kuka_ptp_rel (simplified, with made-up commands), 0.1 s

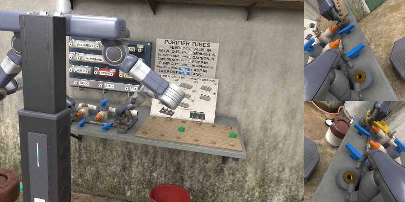R joints 79 55 -111 101 84 -59 -65, 349 -170 43, 0 0 -100, 8 100 0, 24, tips 17 19 107, 17 71 107, 6 44 65, -10 42 58, -22 41 53. L joints 86 38 -103 103 69 -75 -66, 346 158 45, 0 1 -100, -10 100 1, 24, tips 16 -19 107, 17 -71 108, 6 -45 65, -10 -42 58, -22 -41 53. Torso joints 642. Base. Camera -1054 -605 582, 95 19 -26, 21 -97 7

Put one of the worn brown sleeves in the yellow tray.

R: PTP_REL {A1 1.80, A2 1.31, A3 1.62, A4 1.33, A5 0.55, A6 -0.56, A7 2.28}
R: GRIP(30.1)
R: SET_index({index_x -0.2, index_y 0.9, index_z 0.1})
R: SET_middle({middle_x 0.0, middle_y -0.3, middle_z 2.6})
R: SET_ring({ring_x 0.0, ring_y -1.0, ring_z 1.3})
L: PTP_REL {A1 -2.69, A2 1.29, A3 3.57, A4 2.46, A5 1.20, A6 -2.22, A7 3.51}
L: GRIP(30.1)
L: SET_thumb({thumb_x -0.1, thumb_y -1.3, thumb_z 0.0})
L: SET_middle({middle_x 0.0, middle_y -1.0, middle_z 1.3})
L: SET_ring({ring_x 0.0, ring_y 0.3, ring_z 1.3})
